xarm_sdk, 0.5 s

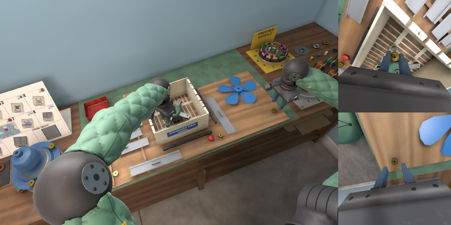R 354 -648 82, 0 0 -100, 87 -49 0, 37. L 710 -262 101, 1 0 -100, 100 -9 1, 23. Base. Camera 289 65 879, 45 -38 -81, -75 -65 -11
right.set_servo_cartesian([353.5, -647.6, 81.8, 179.8, 0.0, 60.7])
right.set_gripper_position(287)
left.set_servo_cartesian([710.3, -262.5, 101.0, 179.7, 0.2, 84.7])
left.set_gripper_position(175)
base.move(0.0, 0.0, 0.0)

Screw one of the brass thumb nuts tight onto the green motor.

right.set_servo_cartesian([353.5, -647.7, 81.7, 179.8, -0.1, 60.7])
left.set_servo_cartesian([709.9, -261.9, 93.7, 179.7, 0.2, 84.7])
left.set_gripper_position(107)
